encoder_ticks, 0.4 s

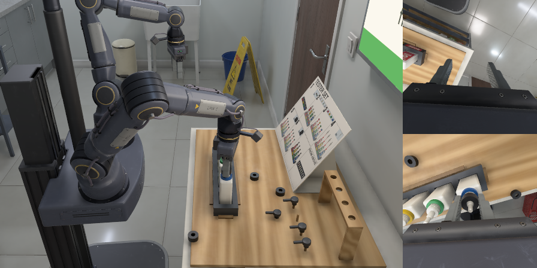R joints 15 32 34 101 -41 65 -123, 457 -173 168, 0 0 -100, -34 -94 0, 31. L joints -9 -8 -15 109 -22 78 12, 319 328 295, 0 0 -100, -23 97 0, 67. Torso joints 539. Base. Camera 292 -1119 907, 7 84 -53, 100 -9 0
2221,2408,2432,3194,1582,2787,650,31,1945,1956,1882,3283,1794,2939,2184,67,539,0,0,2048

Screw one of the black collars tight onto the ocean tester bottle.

2134,2383,2311,3198,1644,2747,1219,19,1945,1956,1882,3282,1794,2940,2184,67,539,0,0,2048
